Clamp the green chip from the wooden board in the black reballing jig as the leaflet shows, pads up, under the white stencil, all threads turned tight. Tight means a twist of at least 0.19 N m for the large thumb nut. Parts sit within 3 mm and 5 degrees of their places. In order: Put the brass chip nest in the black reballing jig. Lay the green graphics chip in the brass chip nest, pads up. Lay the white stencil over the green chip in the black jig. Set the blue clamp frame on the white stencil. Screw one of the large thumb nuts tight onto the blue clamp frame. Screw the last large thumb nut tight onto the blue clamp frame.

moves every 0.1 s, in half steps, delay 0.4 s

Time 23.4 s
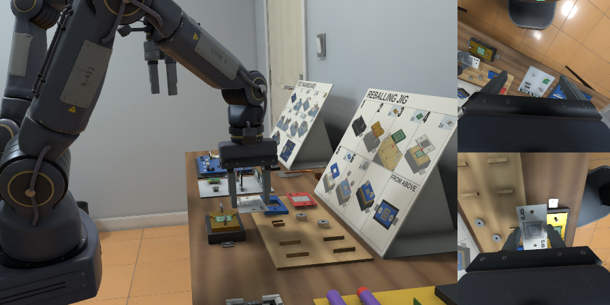C511 R504569472500600500401500488055e461467424 L458515534500600500452500588110e381456546

R492510503
hold
hold
hold
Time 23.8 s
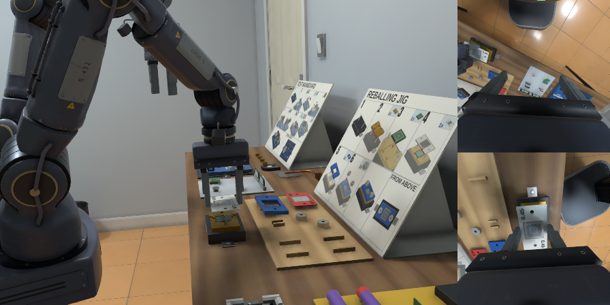C511 R493570477500600500401500489055e457465426 L458514534500600500452500588110e381456546

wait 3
R500500498500502500500
R499500496
R500502498
R498504498
R498506500
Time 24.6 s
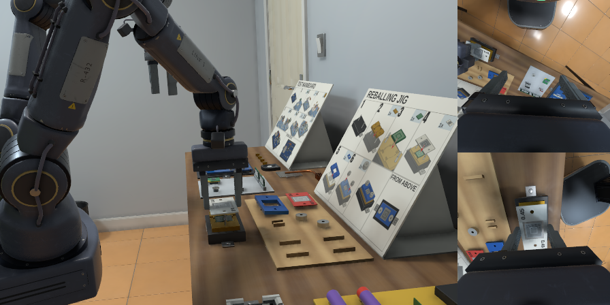C511 R493571478500600500401500489055e457465426 L458515534500600500452500588110e381456546

R498506500
R498506500
R498508500
R496510503
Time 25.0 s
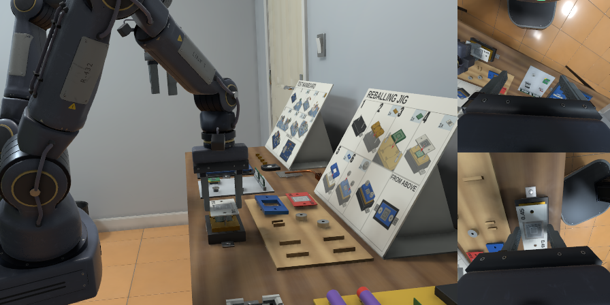C511 R493572477500600500401500490055e458465426 L458515534500600500452500588110e381456546

R496508503
R498504500
R499502496
R495500497
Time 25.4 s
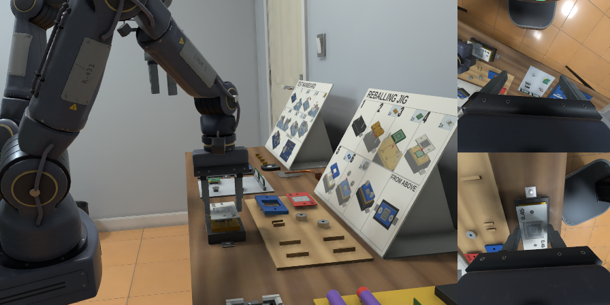C511 R493574477500600500401500490055e459466427 L458515534500600500452500588110e381456546

R494500499
R498500502
R502500502
R500500502
